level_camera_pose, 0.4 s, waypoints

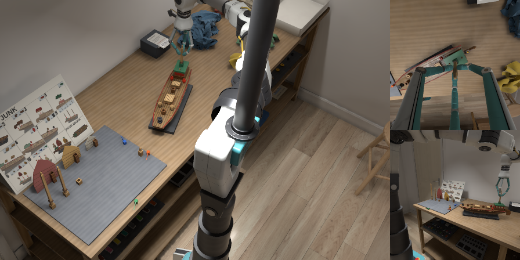R 0 1310 1593, -2 100 0, 96 2 30, 10, tips 0 -12 199, 10 6 199, -10 5 200. Base. Camera 1524, 3 76 65, 100 -5 0
R500828648498600500596502530010t500500500i500500500m500500500 B500500500

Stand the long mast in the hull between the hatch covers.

R500828648499600499596501529015t500499500i502501500m498502500
